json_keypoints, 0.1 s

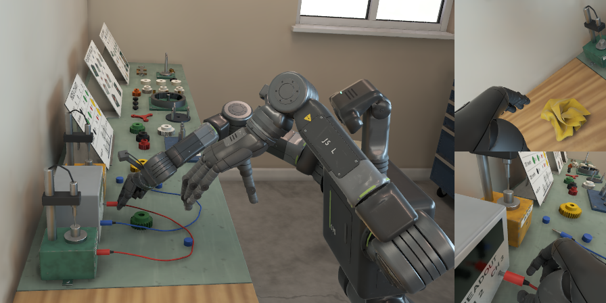R 644 -355 897, 50 1 -87, 0 -100 -1, 13, tips 15 27 124, 15 67 125, 7 43 67, -10 40 61, -21 40 55. L 449 245 1230, 0 0 -100, -100 0 0, 96, tips 15 12 123, 21 -106 124, 4 -106 125, -13 -107 122, -28 -104 102. Base. Camera 596 1061 1663, -17 -91 -38, -99 15 8
{"right": {"points": [584.3, -355.5, 1000.7, 644.3, -338.2, 896.9, 644.4, -371.3, 896.7], "thumb": [15.0, 27.1, 123.9], "index": [15.1, 67.1, 124.7], "middle": [6.6, 43.4, 67.3], "ring": [-9.8, 40.4, 60.5], "little": [-21.4, 39.5, 54.5]}, "left": {"points": [449.5, 244.9, 1350.0, 391.2, 244.8, 1230.1, 507.2, 244.8, 1229.9], "thumb": [15.1, 12.0, 123.1], "index": [21.1, -105.6, 124.2], "middle": [4.0, -106.2, 125.3], "ring": [-12.5, -106.9, 121.5], "little": [-28.1, -104.4, 102.2]}, "base": [0.0, 0.0, 0.000]}

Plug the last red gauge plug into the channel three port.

{"right": {"points": [582.6, -354.9, 1000.2, 642.4, -337.3, 896.3, 642.5, -370.8, 896.1], "thumb": [15.1, 27.1, 124.6], "index": [15.5, 66.7, 125.3], "middle": [6.6, 43.4, 70.3], "ring": [-9.9, 40.5, 63.7], "little": [-21.6, 39.2, 56.7]}, "left": {"points": [449.9, 244.9, 1349.9, 391.6, 244.7, 1230.0, 507.6, 244.7, 1229.7]}, "base": [0.0, -0.1, 0.000]}
